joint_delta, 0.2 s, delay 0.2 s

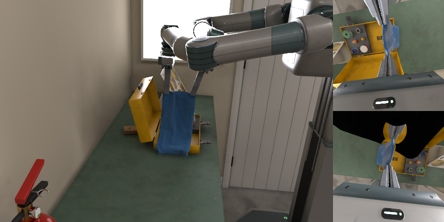R joints 79 17 -92 120 63 -95 102, 515 4 286, 27 0 -96, 0 -100 0, 2. L joints 78 14 -82 86 -104 93 71, 637 3 286, 3 0 -100, 0 100 0, 3. Torso joints 903. Base. Camera 505 1322 738, 9 -92 -38, -99 -11 3

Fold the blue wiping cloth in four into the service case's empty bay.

R440622457541410560446498 L456386467374449446498497 B500500500
